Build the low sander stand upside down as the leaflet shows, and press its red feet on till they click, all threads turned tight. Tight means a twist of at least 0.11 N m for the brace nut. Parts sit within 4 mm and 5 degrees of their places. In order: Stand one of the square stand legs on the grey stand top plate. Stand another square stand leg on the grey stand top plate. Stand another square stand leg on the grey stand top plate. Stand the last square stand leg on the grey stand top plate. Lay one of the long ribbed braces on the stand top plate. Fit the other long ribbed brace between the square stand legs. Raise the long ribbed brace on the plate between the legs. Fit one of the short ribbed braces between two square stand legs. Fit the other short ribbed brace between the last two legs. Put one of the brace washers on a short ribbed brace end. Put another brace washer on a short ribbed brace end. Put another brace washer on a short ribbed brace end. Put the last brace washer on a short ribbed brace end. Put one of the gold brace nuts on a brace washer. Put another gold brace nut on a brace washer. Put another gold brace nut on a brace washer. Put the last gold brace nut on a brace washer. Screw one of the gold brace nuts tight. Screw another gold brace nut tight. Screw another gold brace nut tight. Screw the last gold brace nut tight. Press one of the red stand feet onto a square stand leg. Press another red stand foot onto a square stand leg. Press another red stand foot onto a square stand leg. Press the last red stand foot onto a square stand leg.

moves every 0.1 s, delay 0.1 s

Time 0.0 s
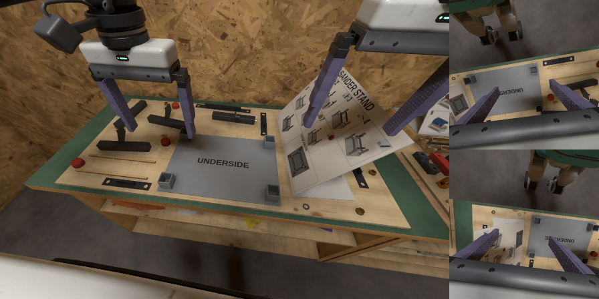C549 R557547307500600500401500516128e612492257 L466561319500600500401500515128e397506293 E509549

hold
B500500503
B500500513
B500500525
L499500500 B500500537
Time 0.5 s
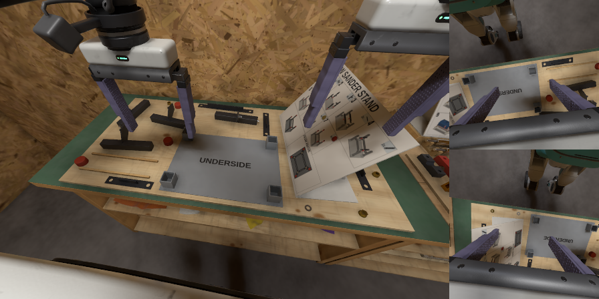C549 R557547307500600500401500516128e612492256 L466561319500600500401500515128e397506295 E509549

R499500501 B500500548
L499500500 B500500557
R499500500 B500500564
L499500500 B500500570
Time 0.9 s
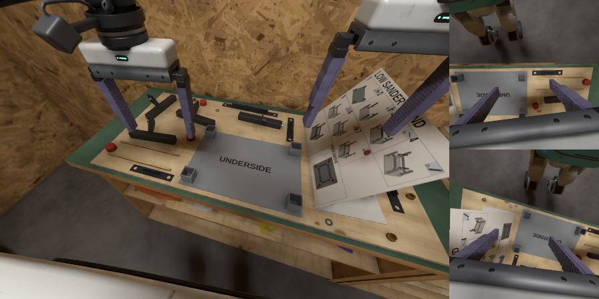C549 R557547307500600500401500516128e613492255 L466561319500600500401500515128e399506296 E509549

B500500573
B500500574
L500500499 B500500574
B500500571
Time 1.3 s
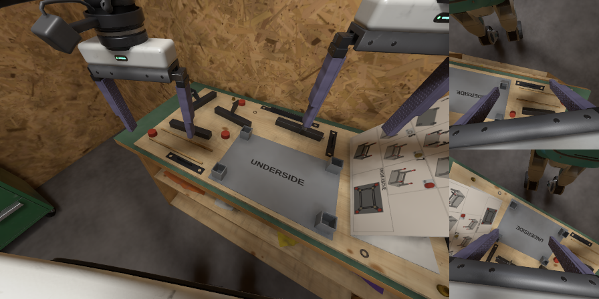C549 R557547307500600500401500516128e613492254 L466561319500600500401500515128e399506296 E509549

B500500565
R500500500 B500500558
B500500550
B500500540
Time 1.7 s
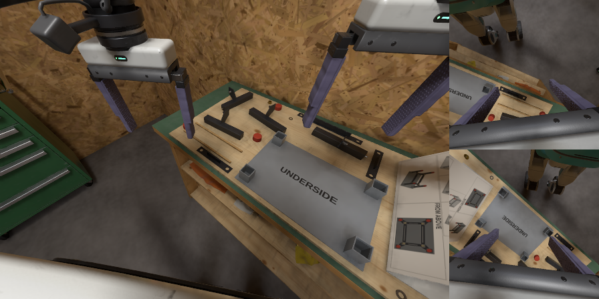C549 R557547307500600500401500516128e613492255 L466561319500600500401500515128e398506295 E509549

L501500500 B500500528
R501500500 B500500516
R502500499 L502500501 B503500505
B513500500
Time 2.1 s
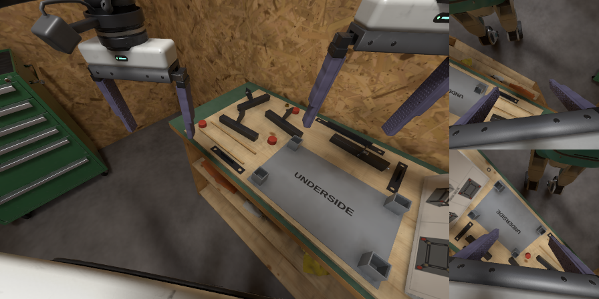C549 R557547307500600500401500516128e612492258 L466561319500600500401500515128e397506293 E509549

B529500499
B542500500
B547500500
B542500500
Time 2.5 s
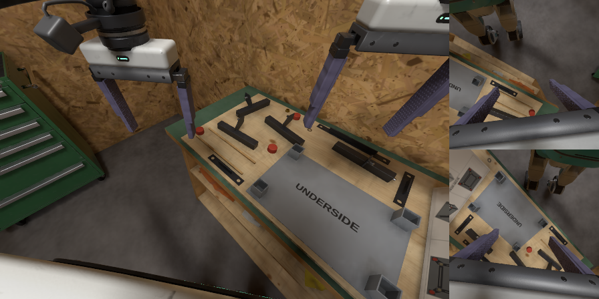C549 R557547307500600500401500516128e612492254 L466561319500600500401500515128e396506291 E509549

B531500500
B515500500
B502500494
B497500480
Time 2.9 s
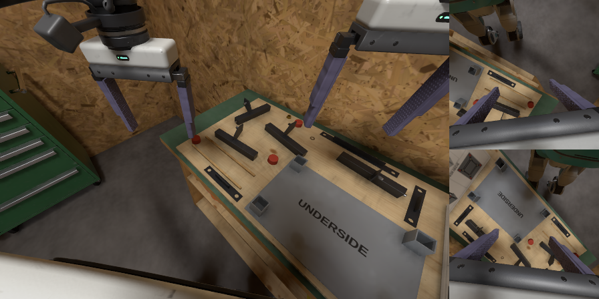C549 R557547307500600499401500516128e612492257 L466561319500600500401500515128e397506293 E509549

B498500463
B500500449
R502501501 L502500501 B500500440
B500500435
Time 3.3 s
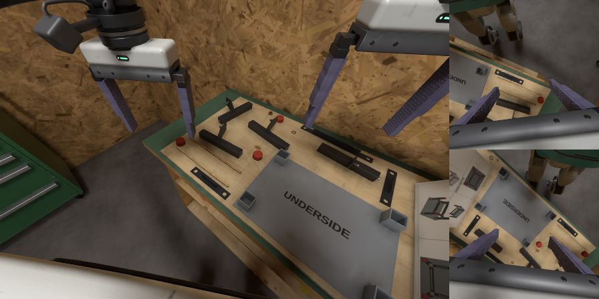C549 R557547307500600500401500516128e611492260 L466561319500600500401500515128e395506291 E509549

B501500434
B501500437
B500500446
B500500458
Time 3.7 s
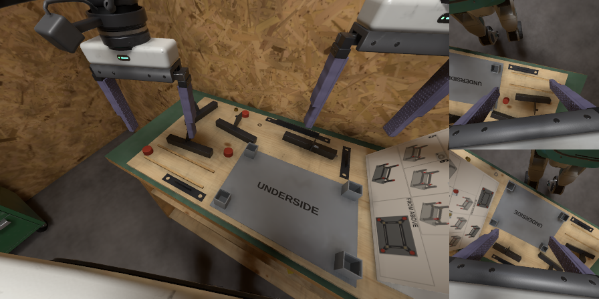C549 R557547307500600500401500516128e611493259 L467560319500600500401500515128e395506291 E509549

B500500473
hold
R498500501 L498501500
hold
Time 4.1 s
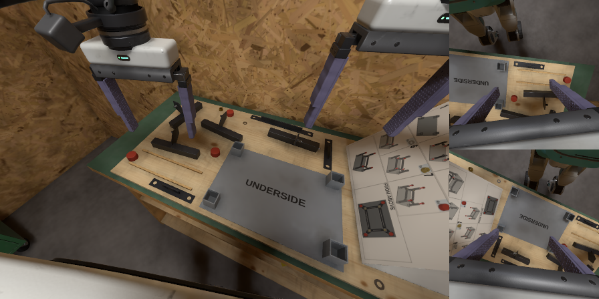C549 R557547307500600500401500516128e612493257 L466560319500600500401500515128e397506294 E509549

hold
hold
L494510511499493497460
L487522523497484494460
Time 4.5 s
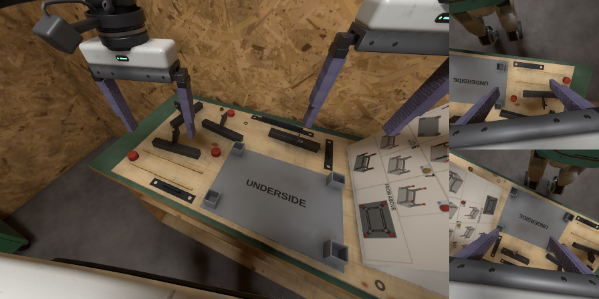C549 R557547307500600500401500516128e612493258 L466561320501600500401501514128e397506294 E509549

L482531531494475490460
L480535536491467487460
L479536538488461486460
L479535538485459487468e490522496
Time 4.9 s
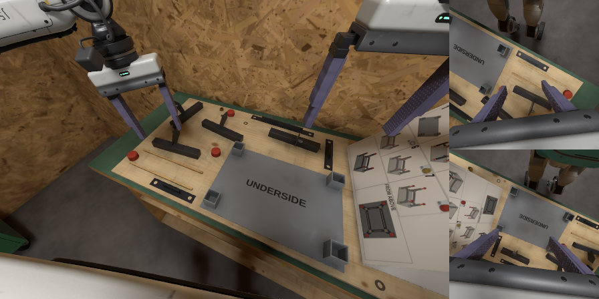C549 R557547307500600500401500516128e612493257 L458575334519598492406516470088e389516291 E509549

L480535538482459488500e498519502
L480535538480461488500e505519508
L480535537480466490500
L482532535483473493500
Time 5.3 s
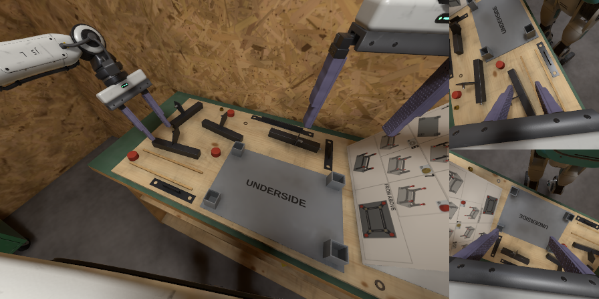C549 R557547307500600500401500516128e612492257 L448591351544588483444512418056e388526292 E509549

L487524526488482495500
L492515517493490497500
L497507509497496499500
L500502503
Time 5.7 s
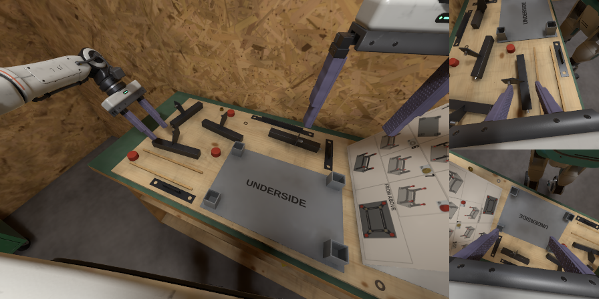C549 R557547307500600500401500516128e612492257 L443600361554582480466500406056e397534300 E509549

hold
hold
hold
L500514501
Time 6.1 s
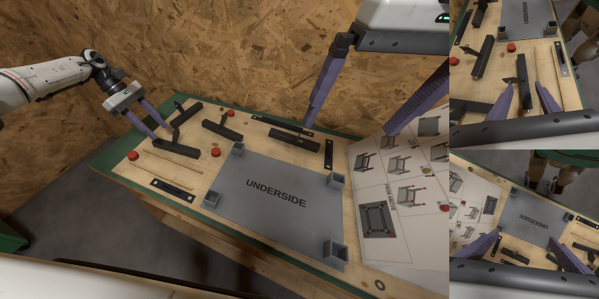C549 R557547307500600500401500516128e612493257 L443601361554582481466500406056e398534300 E509549

L500529501
L500534500
L500531500
L500522500
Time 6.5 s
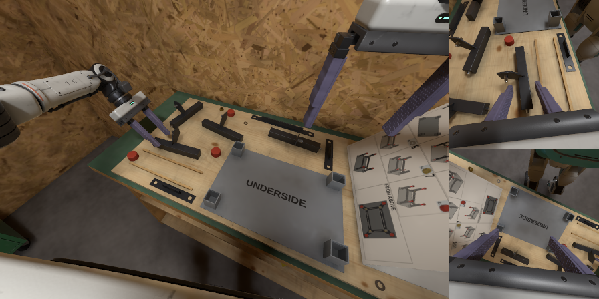C549 R557547307500600500401500516128e612492257 L443611361554582480466500406056e400539301 E509549

L500512500
hold
L500501500
L500500500500499500460
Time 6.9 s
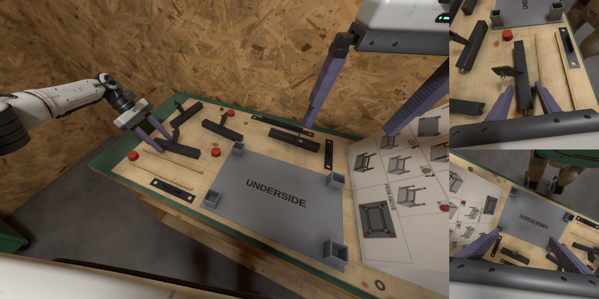C549 R557547307500600500401500516128e612493258 L443617361554582481466500406056e402543302 E509549

L500500500500499500460
L500500500500500500460
L500500500500500500460
L500500500500500500468
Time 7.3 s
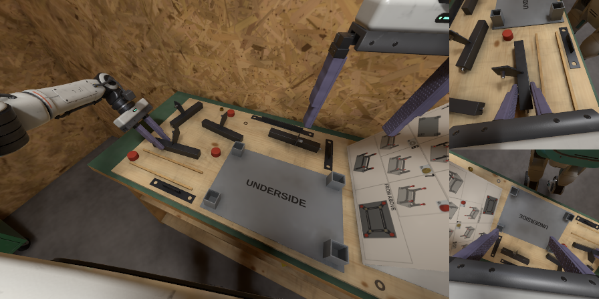C549 R557547307500600500401500516128e612493258 L443617361554582481467500406033e401543302 E509549

hold
L500499500
L500493500
L500484500
L501466500
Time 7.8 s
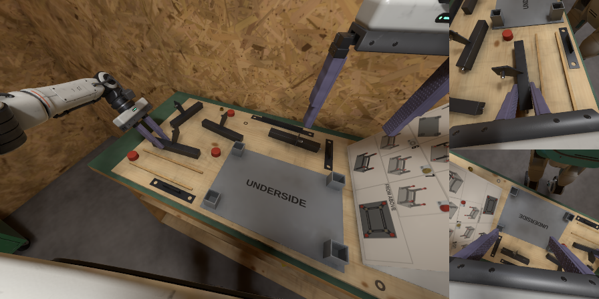C549 R557547307500600500401500516128e612492257 L443616361553582481467500406030e401542301 E509549

L500455500
L500468500
L500489499
hold
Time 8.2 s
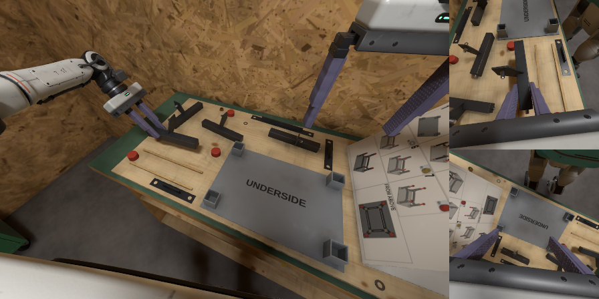C549 R557547307500600500401500516128e612492258 L443602361553582481467500406030e398535300 E509549

L501499500
L501498500
hold
hold
hold
